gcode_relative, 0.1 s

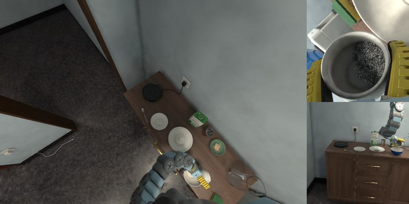R -78 -187 130, -84 -19 -51, 54 -34 -77, 84. Base. Camera 265 -34 1040, 29 -22 -93, -60 -80 0

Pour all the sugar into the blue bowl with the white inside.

G91 G1 X-0.2 Y0.0 Z-1.4 A-2.3 B-1.2 C-2.2 S74.0
